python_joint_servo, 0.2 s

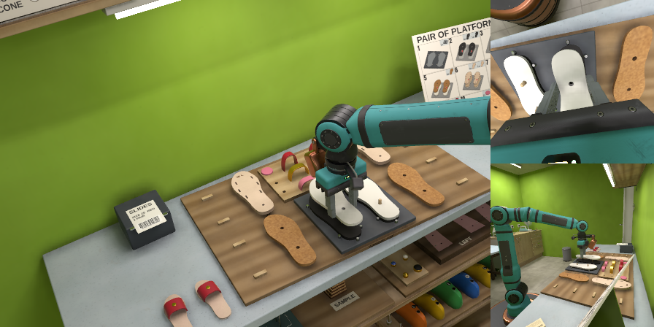R joints -11 -4 111 0 73 28, 595 100 899, 0 -1 -100, 30 95 0, 51. Camera 15 870 1746, 62 -53 -58, -71 -69 -13
arm.servo_j([-0.188, -0.072, 1.929, -0.006, 1.280, 0.491])
arm.gripper.move(0.051)

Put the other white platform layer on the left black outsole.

arm.servo_j([-0.197, -0.071, 1.932, 0.000, 1.276, 0.499])
arm.gripper.move(0.041)
